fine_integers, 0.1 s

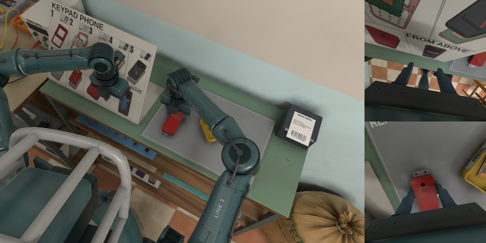R 517 28 22, 1 0 -100, 1 -100 0, 56. L 418 215 104, 0 0 -100, 1 -100 0, 58. Base. Camera 81 -170 826, 46 18 -87, 46 -88 6
51718,2796,2207,31413,172,153,5638,41828,21466,10370,-31391,-229,-77,5838,0,0,0

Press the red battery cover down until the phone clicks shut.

51573,2756,3157,31413,175,179,6438,41832,21464,10369,-31391,-229,-78,5838,-11,-2,1
